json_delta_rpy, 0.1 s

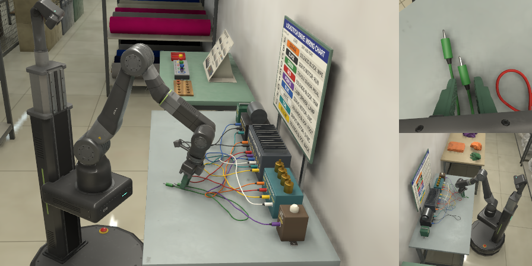R 460 68 18, -29 -2 -96, -6 100 -1, 24. Base. Camera 1137 -1179 921, -40 81 -43, 88 47 5

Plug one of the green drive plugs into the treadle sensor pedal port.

{"arm": {"position": {"x": -3.6, "y": -0.7, "z": 0.1}}}
